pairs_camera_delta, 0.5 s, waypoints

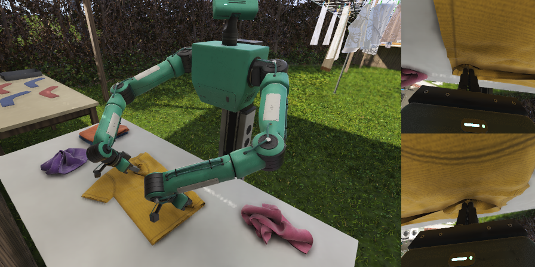R -306 169 979, 45 45 77, -69 -38 62, 4. L -50 266 816, 44 46 77, -69 -37 62, 3. Base. Camera 1461, 3 -87 -49

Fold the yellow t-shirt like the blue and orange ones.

R: position x=+49 y=-82 z=+6 rotation rx=-6.3 ry=-3.9 rz=+5.5 grip=-3 | L: position x=+33 y=-46 z=+1 rotation rx=-5.9 ry=-3.6 rz=+5.5 grip=-2 | base forward=+0 left=+0 turn_left=+0.0
